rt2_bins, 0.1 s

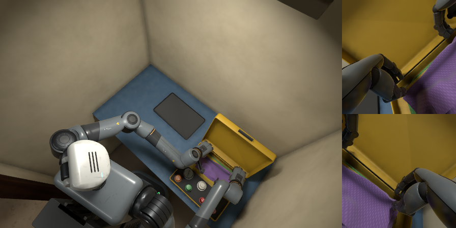R 430 -486 68, 15 -1 -99, 98 -11 15, 18, tips 17 29 124, 25 64 124, 6 64 124, -13 40 66. L 464 -293 78, 13 -4 -99, -92 36 -14, 18, tips 17 -29 123, 25 -64 125, 6 -64 125, -13 -40 67. Camera 102 -263 1261, 37 21 -91, 50 -87 0

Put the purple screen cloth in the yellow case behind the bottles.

0 127 128 133 128 128 128 208 128 128 128 128 128 128 128 128 128 128 128 128 127 133 135 128 130 128 207 128 128 128 128 128 128 128 128 128 128 128 128
